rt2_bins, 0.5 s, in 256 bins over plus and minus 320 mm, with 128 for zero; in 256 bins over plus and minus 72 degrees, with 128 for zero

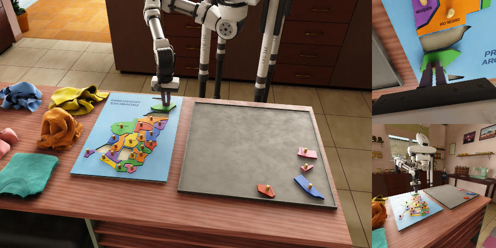R 551 -161 820, 0 0 -100, 32 -95 0, 9. Base. Camera 1534 376 1631, -70 -32 -64, -41 91 1

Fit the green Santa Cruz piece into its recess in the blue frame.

0 128 128 125 128 128 128 254 128 128 128
